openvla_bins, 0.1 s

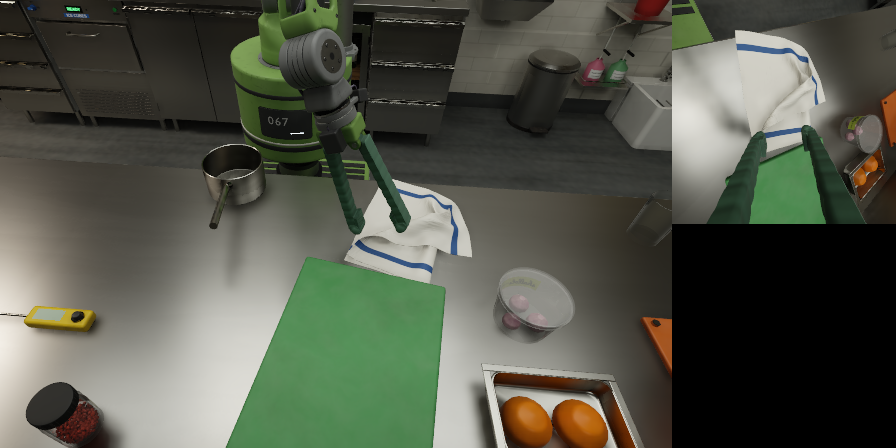R 83 -6 743, 37 74 56, 86 -5 -50, 71. Camera 611, 2 -70 -71

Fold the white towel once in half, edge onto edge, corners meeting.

135 131 125 133 119 137 134
